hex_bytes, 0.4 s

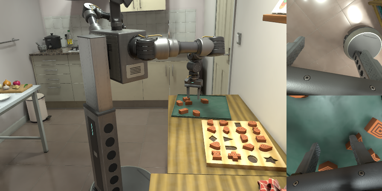R 310 568 1524, 0 100 0, -88 0 47, 59. L -197 336 2038, 0 100 0, 58 0 -81, 110. Base. Camera 1433, -2 34 94, 100 5 0

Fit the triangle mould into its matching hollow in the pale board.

6059CD9047F680A6FE7778017FC802800800800000800800800
